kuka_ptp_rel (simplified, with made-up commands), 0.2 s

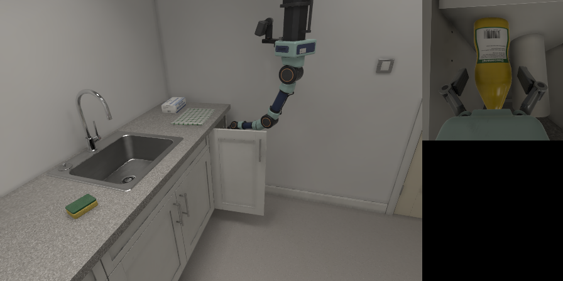R joints -17 16 60 32 -31 -41, 541 235 628, 62 47 -63, -61 80 0, 96. Torso joints 253. Base. Camera -1025 1179 1531, 78 -45 -44, -53 -85 -7

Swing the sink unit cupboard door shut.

PTP_REL {A1 2.04, A2 -6.97, A3 10.93, A4 -0.90, A5 -4.42, A6 0.59}
